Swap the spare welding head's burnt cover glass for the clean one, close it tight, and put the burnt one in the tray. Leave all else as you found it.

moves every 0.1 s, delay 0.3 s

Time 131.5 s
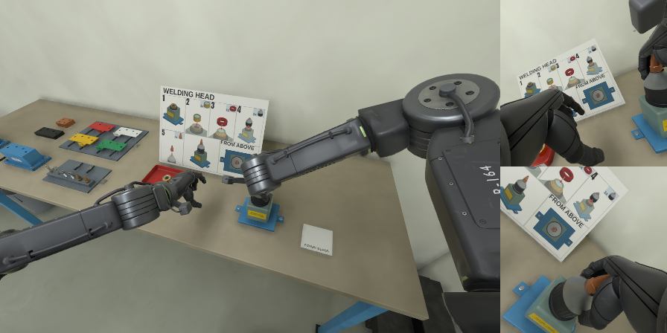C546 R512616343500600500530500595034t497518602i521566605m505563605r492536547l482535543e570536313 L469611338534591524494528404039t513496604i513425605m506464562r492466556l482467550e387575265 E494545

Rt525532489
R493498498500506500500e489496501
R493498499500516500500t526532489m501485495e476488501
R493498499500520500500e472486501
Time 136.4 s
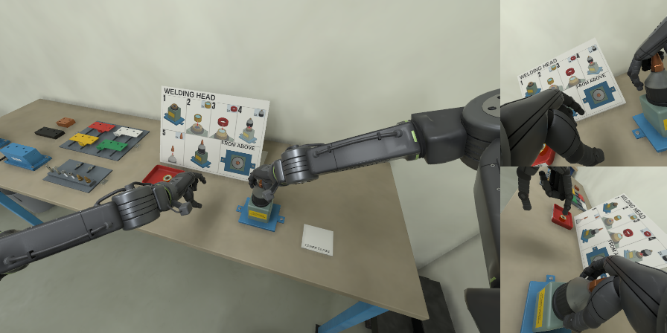C546 R511616343500600500439500579058t513504605i520574606m505574605r492534556l483533550e590537307 L469611338534591524494528404039t513496604i513425605m506464562r492466556l482467550e388575265 E494545

R500499499500504500500t500504500i500495500m500495500
R501499499500505500500m500499500
R501499498500507500500t500505500m500497499
R501499498500511500500t502520497i499491498m500490497r500500498l500500498
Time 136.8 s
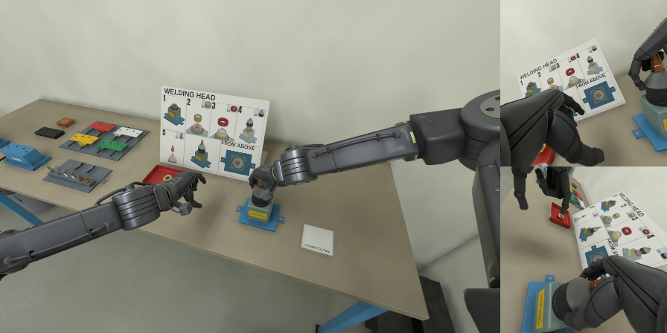C546 R511616343500600500442500581050t513507605i520570606m505569605r492534556l483533550e590538307 L469611338534591524494528404039t513496604i513425605m506464562r492466556l482467550e388575265 E494545

R500500498500521500500t503534492i498483497m500482495
R500499499500531500500t505538489i497480496m499480494r500500497
R501499499500538500500t507539487i497478495m499478493l500500498e477508511
R501499499500539500500t511538488r500500498
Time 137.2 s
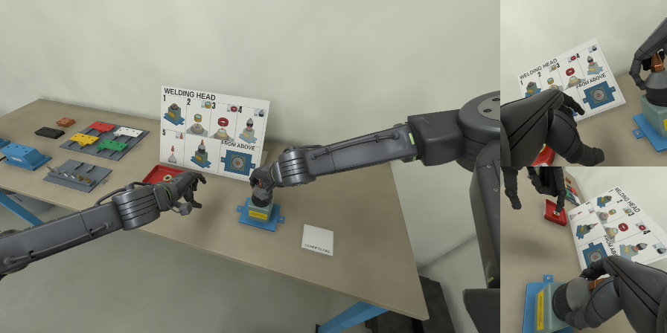C546 R511616343500600500448500585046t511509605i521568606m505568605r492534555l482533550e590538307 L469611338534591524494528404039t513496604i513425605m506464562r492466556l482467550e388575265 E494545

R501499499500530499500t515538488m498477493r500500498l501500498
Rt519538488r500500498l501501498
Rt522538488r500500498
R501499498500503500500t524538487r500500498l500500498
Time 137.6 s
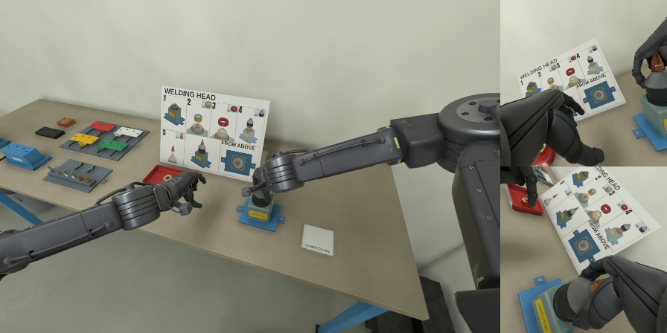C546 R511616343499600500481500598042t501512603i522565605m507568605r492534552l482533547e585541310 L469611338534591524494528404039t513496604i513425605m506464562r492466556l482467550e388575265 E494545

Rt525538487i494479495r500500498l500500498
Rt526538487r500501498
hold
R498498498t513520497i498488498m500489497
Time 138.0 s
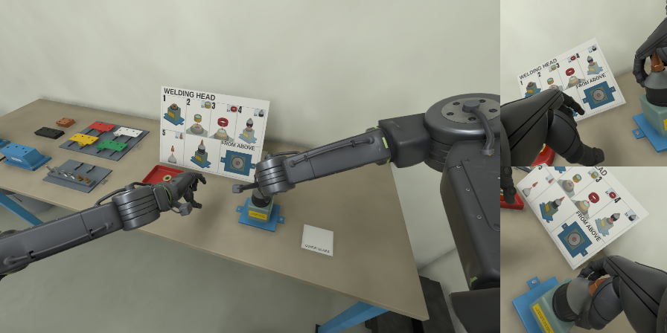C546 R511617343500600500495500600041t500513603i523565605m505566605r492534550l483534545e582542311 L469611338534591524494528404039t513496604i513425605m506464562r492466556l482467550e388575264 E494545

Rt496500499i502499500m501502500r500499501l500500501
Rt495499499i502499500m501504500
R496498498t497499499i502500499m501504500
R498498498t499498500i501501500m501503500
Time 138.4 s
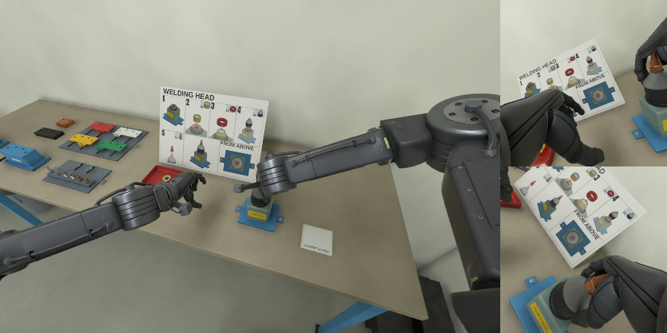C546 R512617343500600500496500600040t505512604i521567606m504564605r492535548l482534543e581542311 L469611338534591524494528404039t513496604i513425605m506464562r492466556l482467550e387575264 E494545

R500498498t501498500i500502500m500502500
R501497499t506491500i499508500m500508500r500500502l500500501
R501496499t509489501i498512500m500513500r500500503l500499503
R501486499t509489501i497512500m501513500
